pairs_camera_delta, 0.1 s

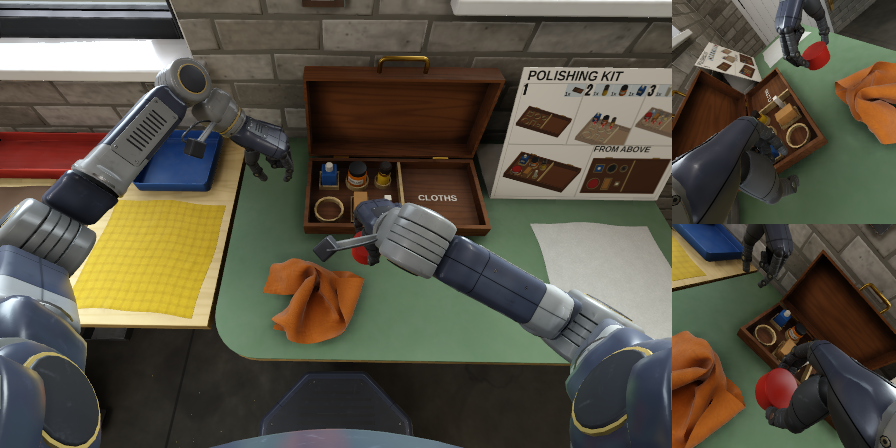R 59 36 600, 1 53 85, -17 -83 53, 51, tips 15 14 124, 24 80 125, 6 80 125, -10 42 57, -21 40 52. L -129 -101 684, 0 52 86, -100 -1 1, 19, tips 15 -23 124, 15 -70 126, 6 -44 74, -10 -40 66, -21 -39 60. Base. Head 0 59. Camera 676, 0 -52 -86

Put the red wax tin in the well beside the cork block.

R: position x=-22 y=-37 z=+33 rotation rx=+0.9 ry=-4.6 rz=-6.6 grip=-15 thumb thumb_x=+1 thumb_y=+15 thumb_z=-2 index index_x=-1 index_y=-7 index_z=-1 middle middle_x=+1 middle_y=-8 middle_z=-2 ring ring_x=+0 ring_y=+0 ring_z=+0 little little_x=+0 little_y=+0 little_z=+0 | L: position x=+0 y=+0 z=+0 rotation rx=+0.0 ry=-0.1 rz=+0.0 grip=-1 thumb thumb_x=+0 thumb_y=+0 thumb_z=+0 index index_x=+0 index_y=+0 index_z=+0 middle middle_x=+0 middle_y=+0 middle_z=+0 ring ring_x=+0 ring_y=+0 ring_z=-1 little little_x=+0 little_y=+0 little_z=-1 | base forward=+0 left=+0 turn_left=+0.0
